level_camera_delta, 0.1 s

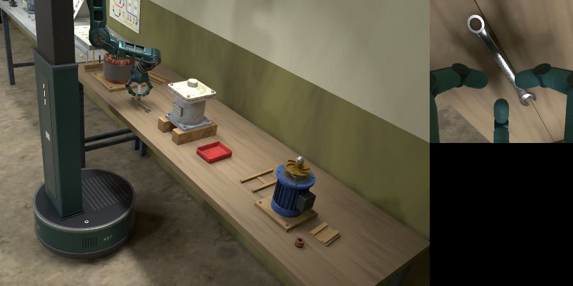R -261 940 1958, 0 100 0, 93 0 -35, 35, tips 0 -26 137, 22 13 136, -22 13 137. Base. Camera 986, 7 51 86, 99 -13 0

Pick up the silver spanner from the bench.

R500507500500500501499t500500500i500500500m500500500 B500500500
